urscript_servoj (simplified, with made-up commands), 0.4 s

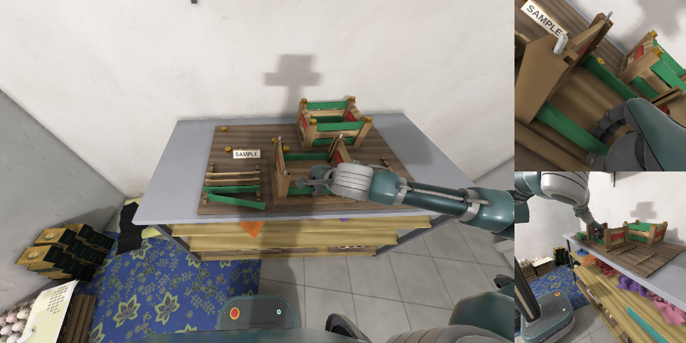R joints 83 72 -101 134 38 -67 74, 451 -223 859, 2 -2 -100, 100 0 2, 15, tips 15 32 125, 24 62 125, 7 62 125, -10 40 61, -22 39 57. Torso joints 641. Base. Camera 129 -29 1359, 63 0 -77, -2 -100 -2
servoj([1.4436, 1.2583, -1.7590, 2.3303, 0.6620, -1.1626, 1.2903])
rq_move(214)
set_thumb([0.015, 0.032, 0.125])
set_index([0.024, 0.062, 0.125])
set_middle([0.007, 0.062, 0.125])
set_ring([-0.010, 0.040, 0.061])
set_little([-0.022, 0.039, 0.057])
set_torso([0.641])
set_base([0.000, 0.000, 0.0000])

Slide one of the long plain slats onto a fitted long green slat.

servoj([1.5024, 1.2707, -1.7080, 2.3556, 0.7647, -1.2137, 1.2437])
rq_move(212)
set_ring([-0.010, 0.039, 0.064])
set_little([-0.021, 0.039, 0.060])
set_base([0.000, 0.000, -0.0001])
